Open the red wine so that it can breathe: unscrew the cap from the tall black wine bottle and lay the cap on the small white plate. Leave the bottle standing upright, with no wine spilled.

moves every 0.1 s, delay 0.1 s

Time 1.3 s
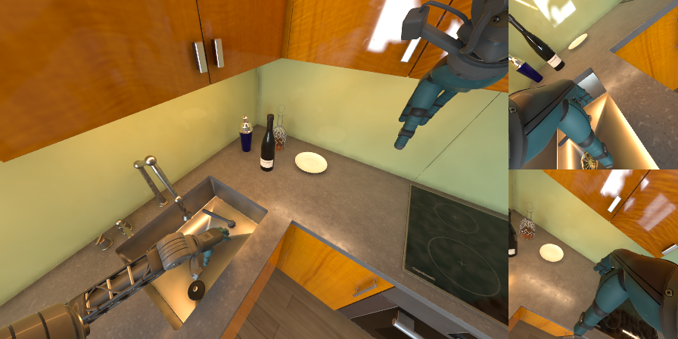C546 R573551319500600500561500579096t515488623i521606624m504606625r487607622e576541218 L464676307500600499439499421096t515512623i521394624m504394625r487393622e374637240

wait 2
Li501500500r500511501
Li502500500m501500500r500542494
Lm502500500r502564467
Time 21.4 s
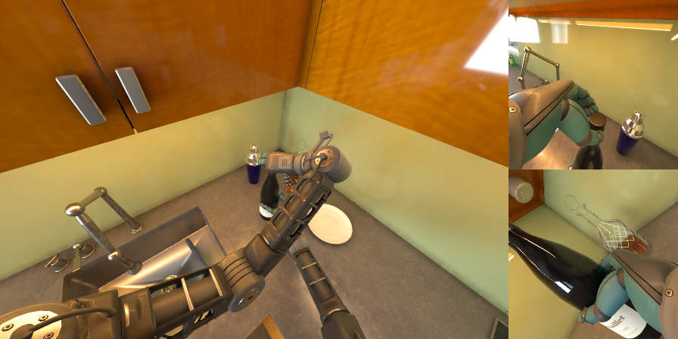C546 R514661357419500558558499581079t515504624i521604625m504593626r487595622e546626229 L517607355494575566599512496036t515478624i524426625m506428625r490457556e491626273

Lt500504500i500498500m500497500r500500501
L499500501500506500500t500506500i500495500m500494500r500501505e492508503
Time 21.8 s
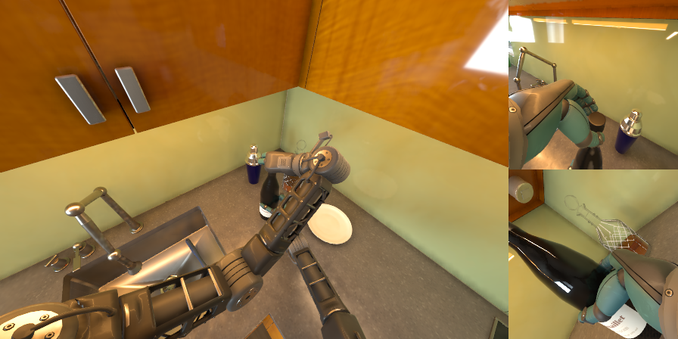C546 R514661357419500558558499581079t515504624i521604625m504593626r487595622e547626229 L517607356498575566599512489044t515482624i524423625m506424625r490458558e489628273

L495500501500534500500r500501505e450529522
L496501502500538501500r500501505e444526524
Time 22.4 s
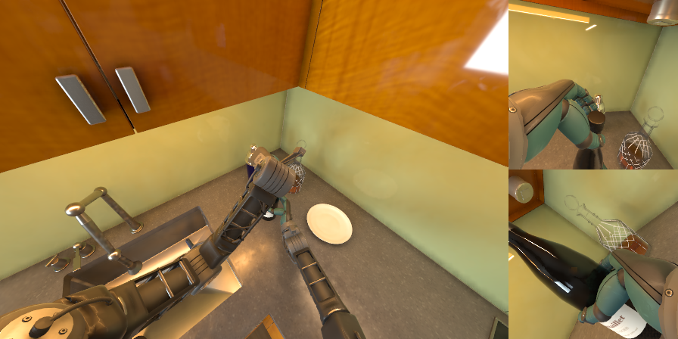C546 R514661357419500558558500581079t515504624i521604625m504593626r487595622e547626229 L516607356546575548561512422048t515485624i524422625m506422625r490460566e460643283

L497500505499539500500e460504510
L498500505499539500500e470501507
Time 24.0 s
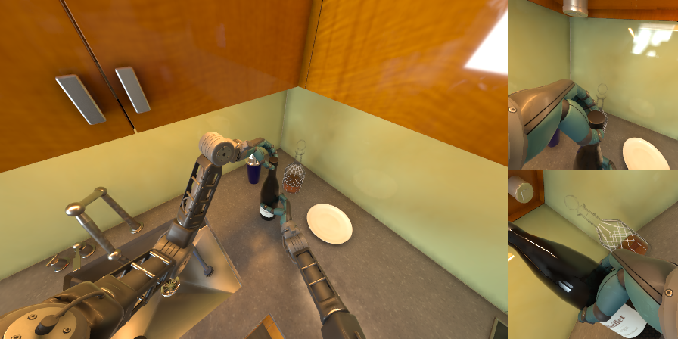C546 R514661357419500558558499581079t515505624i521603625m504594626r487595622e547626229 L516607356566575494477512403032t515476624i524429626m506430625r490460566e438642292

Li500503499m500502499
Lt501484496i499511498m500509497r500500498
Lt503470489i498517495m499516493r500500497
L500500500500497500500t504465485i498519494m499519492
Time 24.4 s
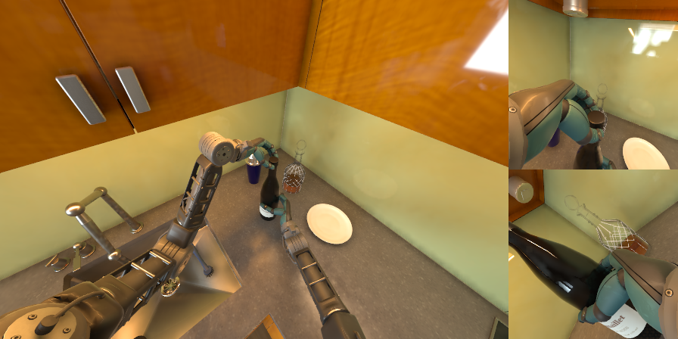C546 R514661357419500558558499581079t515505624i521603625m504594626r487595622e547626229 L516607356566575493477512403030t515475624i524429625m506431625r490460566e438642292

L500499499500489500500t503467487i498518495m499517493r500500497
L500499497500479500500m499518493r500500497
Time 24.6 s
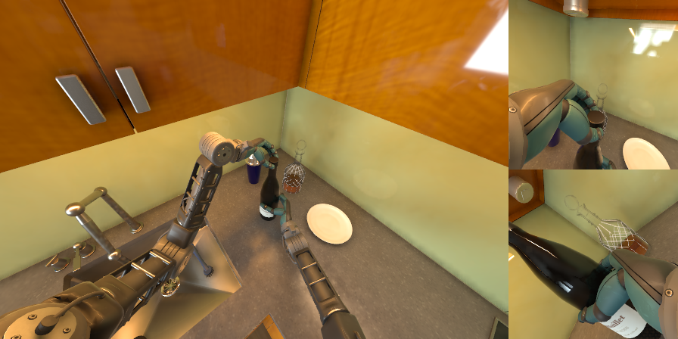C546 R514661357419500558558499581079t515505624i521603625m504594626r487595622e547626229 L516607356566575494479512403027t516473624i524431625m506432625r490459564e438643292

L500499496500469500500t503470489m499517494
L501499496500464500500t502473490i498516496m500515495r500500497
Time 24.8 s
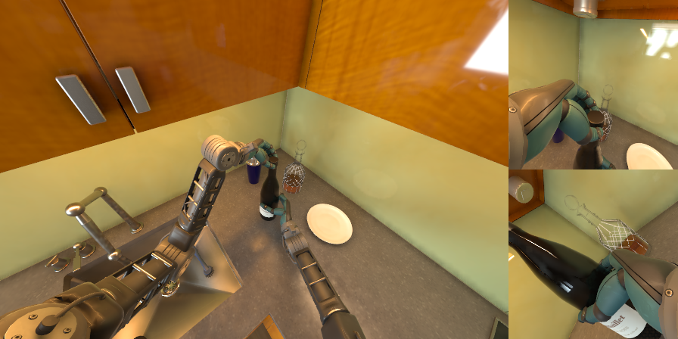C546 R514661357419500558558499581079t515505624i521603625m504594626r487595622e547626229 L516607356566575504493511401027t515473624i524431625m506431625r490459562e439644290

L502499496501462500500t502477492i498514496m500513495
Ri499485503r501494501 L502499496501461500500t502480494i498512497m500511496r500499497e528494499
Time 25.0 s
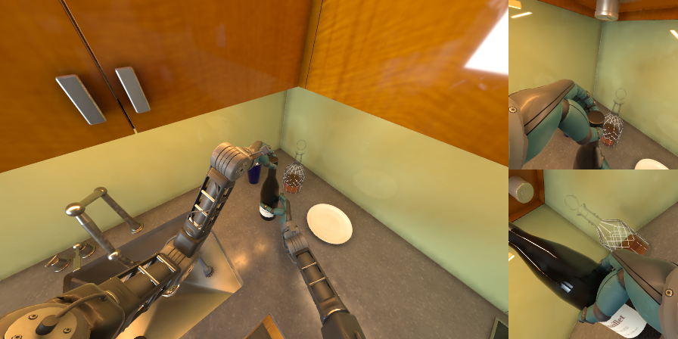C546 R514661357419500558558499581079t515505624i521603625m504594626r487595622e547626229 L516607356563575521519511403027t515473624i524431625m506432625r490459561e444645289

L502499496500461499500t501483495i498510498m499510497r500499497e528488505
L503499497500461500500t501484496i498509498e532483507
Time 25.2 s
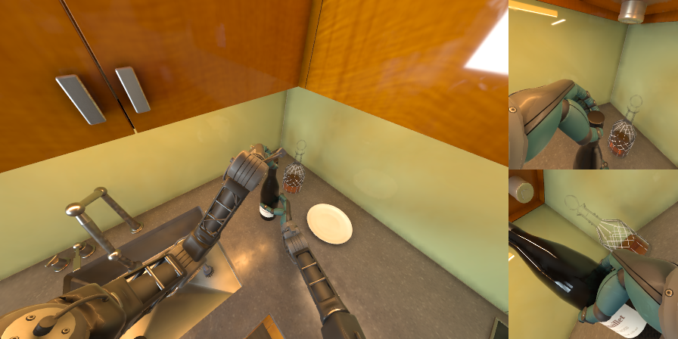C546 R514661357419500558558499581079t515505624i521603625m504594626r487596622e546626229 L516607356554575538546512412028t515474624i524431625m506431625r490459559e450644288

L504499498500462500500t501485496m500509497r500499498
L504498498501463500500e554486483
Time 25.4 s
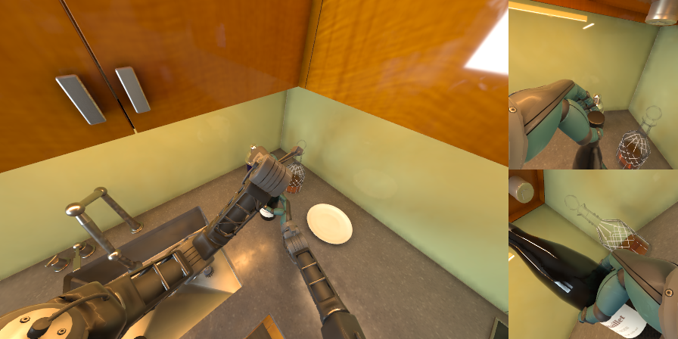C546 R514661357419500558558499581079t515504624i521604625m504593626r487595622e547626229 L516607356541575552570511429028t515474624i524431626m506432625r490458557e456640289

L503498499500462500500t502483495r500499499e567486464
L504498498500464500500t502482495e566478461
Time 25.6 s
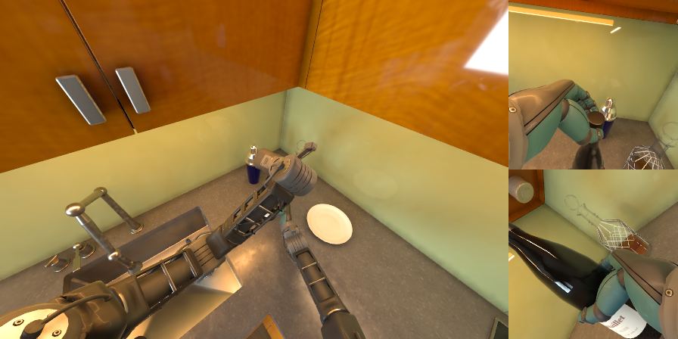C545 R514661357419500558558499581079t515504624i521604625m504593626r487595622e547626229 L516607356525575562587512451028t515475624i524431626m506432625r490458556e467637287

Rr500495500 L504498499500470501500t502480495m499509497r500499500e550474470
L502499500501479501500t502487497i499506499m500506498e534477480
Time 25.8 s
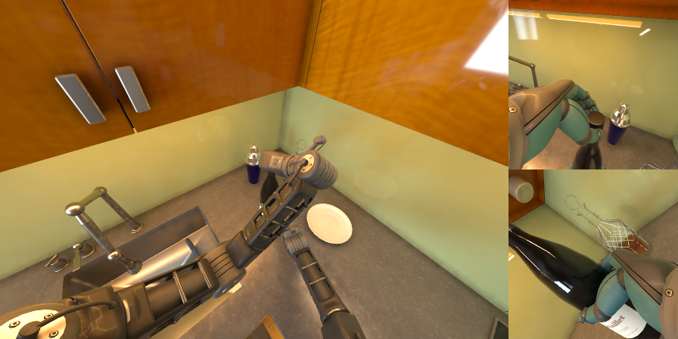C546 R514661357419500558558499581079t515504624i521604625m504593626r488595622e546626229 L517607356508575566597511476028t515475624i524431626m507432625r490457556e482632278

L501499500501489501500t500497500i500501500m500501500r500501500
Lt500502500i500499500m500498500r500501500
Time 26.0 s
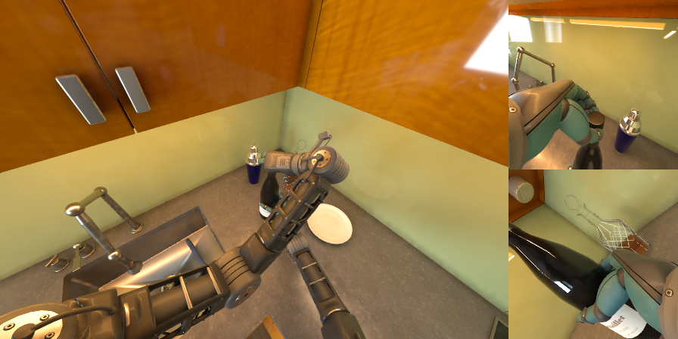C546 R514661357419500558558499581079t515504624i521604625m504593626r487595622e547626229 L517607356496575566599512493028t515475624i524431626m506432625r490457556e489627274

L499499501500500500500t500503500i500497500m500496500
Lt500503500i500496500m500495500
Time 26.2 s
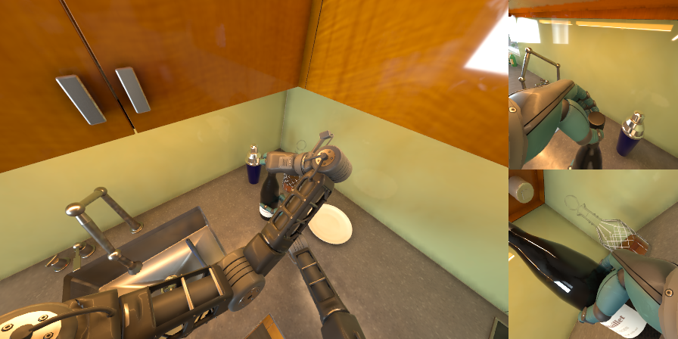C546 R514661357419500558558499581079t515504624i521604625m504593626r487595622e546626229 L517607355493575566599512496031t515477625i524430626m506431626r490458556e491626273

hold
hold
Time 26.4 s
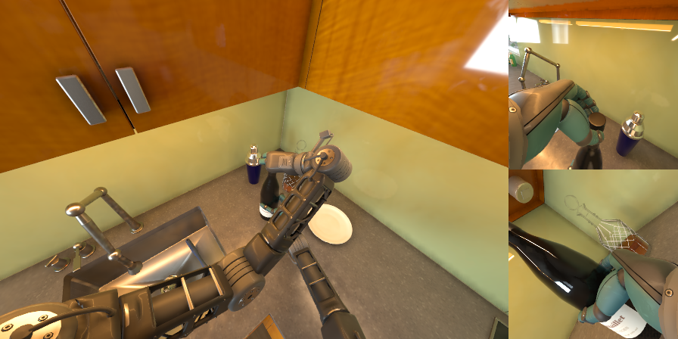C546 R514661357419500558558499581079t515504624i521604625m504593626r487595622e546626229 L517606355494575566599512496036t515479625i524428626m506428626r490458556e491626273

Lr500501503
Lr500501505
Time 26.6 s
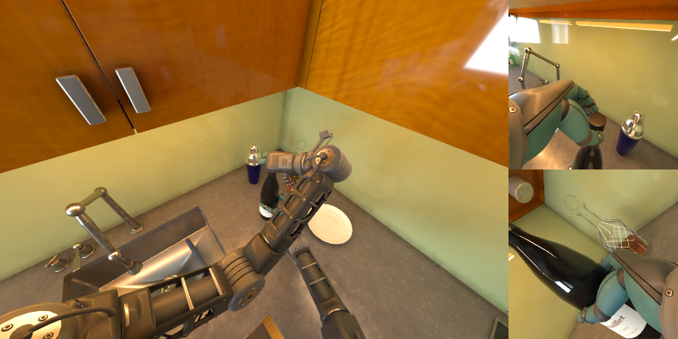C546 R514661357419500558558499581079t515504624i521604625m504593626r487595622e546626229 L517607355494575566599512496038t515480625i524427626m506427626r490458556e491626273

Lr500501505
L499500500500503500500t500505500i500495500m500495500r500501506
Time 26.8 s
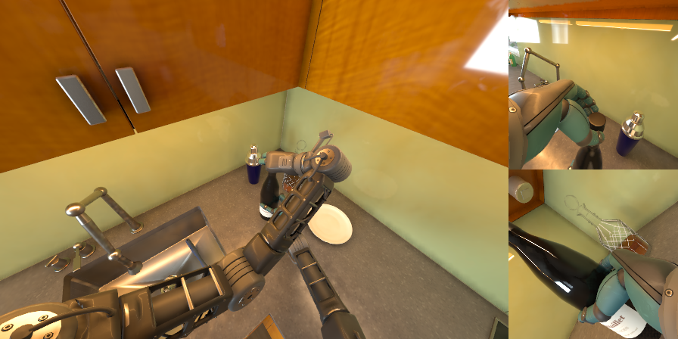C546 R514661357419500558558499581079t515504624i521604625m504593626r487595622e546626229 L517607356494575566599512496038t515480625i524427626m506427626r490459558e490626273

L498500500500510500500r500501505e489512502
L497500500500518500500e476521510
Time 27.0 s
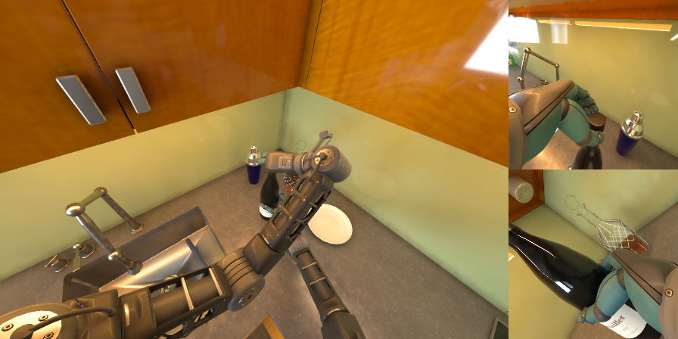C546 R514661357419500558558499581079t515504624i521604625m504593626r487595622e546626229 L517607356495575566599512494040t515481625i524426626m506426626r490459562e490627273

L496500501500528500500r500500502e459528519
L496500502500536500500e447528524
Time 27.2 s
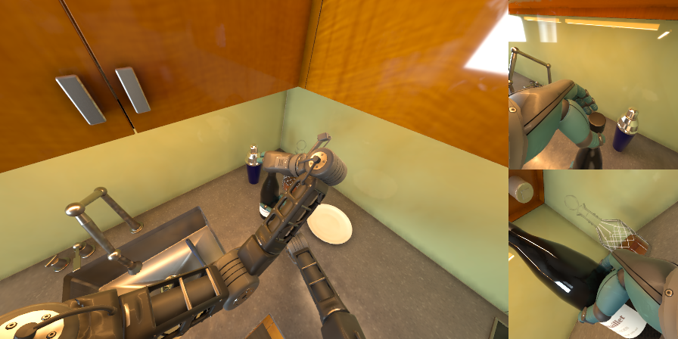C546 R514661357419500558558499581079t515504624i521604625m504593626r487595622e547626229 L516606356503575566598512482047t514484625i524422626m506422626r490460565e485631275

L495500502500539501500r500500501e445524522
L496501502500540501500e452521512
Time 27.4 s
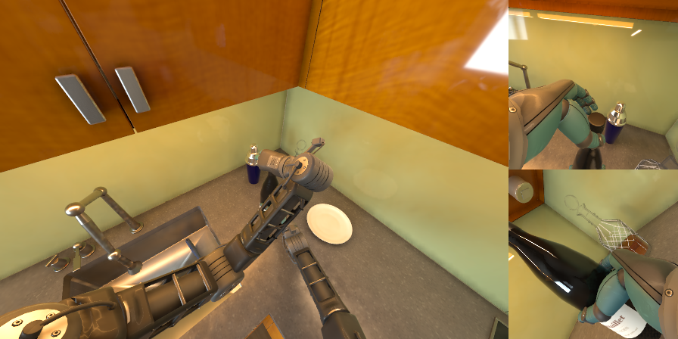C546 R514661357419500558558500581079t515504624i521604625m504593626r487595622e547626229 L516606356521575563590512457048t514485625i524422626m506422626r490460565e474637280

L497500503500540500500e454516510
L496499503500539500500e449509516
